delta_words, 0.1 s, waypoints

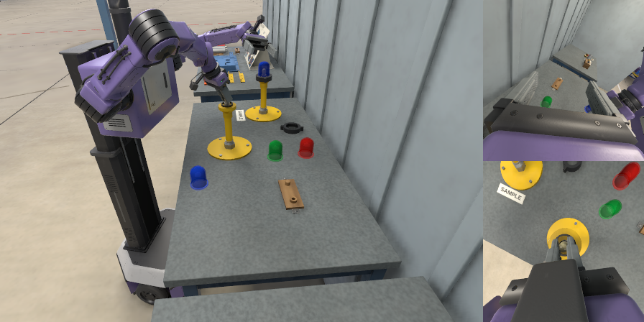R -71 420 1082, 34 89 30, 65 0 -76, 17. L 80 270 1188, 32 20 -93, -91 -22 -36, 94. Base. Camera 1418, -2 56 83, 100 3 0

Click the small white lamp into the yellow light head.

R left 1 tipaway 0 open 21 L right 0
